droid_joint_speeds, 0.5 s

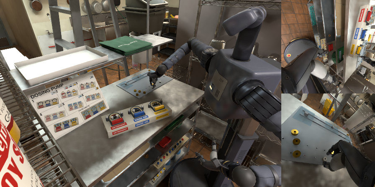R joints 88 94 -121 117 34 -69 112, 368 -541 40, 0 0 -100, 39 -92 0, 14, tips 15 27 125, 15 67 126, 6 44 74, -10 40 66, -22 39 59. L joints -53 23 28 138 91 -79 61, 193 176 102, -13 -99 -5, -51 3 86, 96, tips 15 12 123, 21 -106 124, 4 -106 125, -13 -107 122, -28 -104 102. Torso joints 780. Base. Camera 531 671 771, -4 -83 -56, -100 6 -1

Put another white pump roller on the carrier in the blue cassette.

[-0.05, -0.05, -0.04, -0.05, -0.04, 0.05, 0.08, 0.86, 0.000, 0.000, 0.000, 0.000, 0.000, 0.000, 0.000, 0.000, 0.000, 0.000, 0.000, 0.000, 0.000, 0.000, 0.000, 0.00, 0.00, 0.00, 0.00, 0.00, 0.00, 0.00, 0.00, 0.000, 0.000, 0.000, 0.000, 0.000, 0.000, 0.000, 0.000, 0.000, 0.000, 0.000, 0.000, 0.000, 0.000, 0.000, 0.000, 0.000, 0.000, 0.000]
